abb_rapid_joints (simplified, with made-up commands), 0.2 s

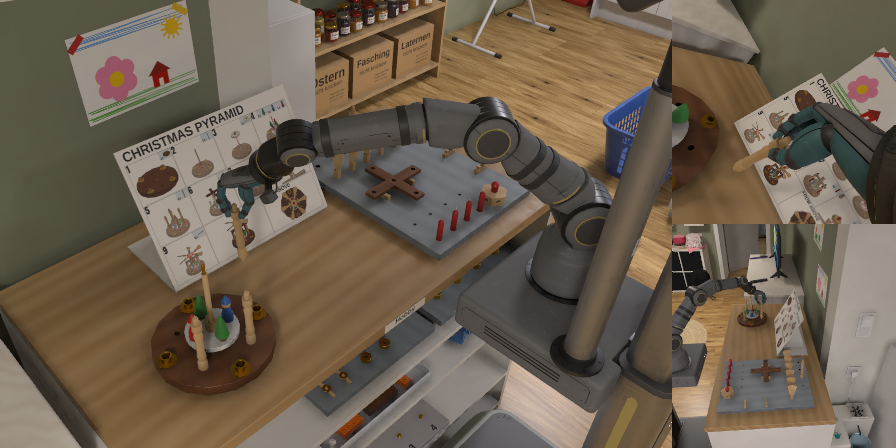R joints -47 42 1 58 -27 43 37, 518 435 207, 11 2 -99, 91 40 10, 11, tips 13 27 104, 20 51 105, 5 51 105. Torso joints 584. Base. Camera -308 984 971, 56 -54 -63, -69 -72 1
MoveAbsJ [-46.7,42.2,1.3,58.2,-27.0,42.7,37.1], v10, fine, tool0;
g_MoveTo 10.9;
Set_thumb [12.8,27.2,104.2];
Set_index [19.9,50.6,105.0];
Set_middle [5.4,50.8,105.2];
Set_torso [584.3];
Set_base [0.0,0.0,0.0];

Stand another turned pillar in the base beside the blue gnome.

MoveAbsJ [-52.3,48.8,1.0,52.4,-28.7,40.3,41.0], v300, fine, tool0;
g_MoveTo 0.0;
Set_thumb [13.8,37.2,101.1];
Set_index [18.9,44.8,103.2];
Set_middle [5.2,46.6,103.1];
Set_base [0.0,-0.1,0.0];
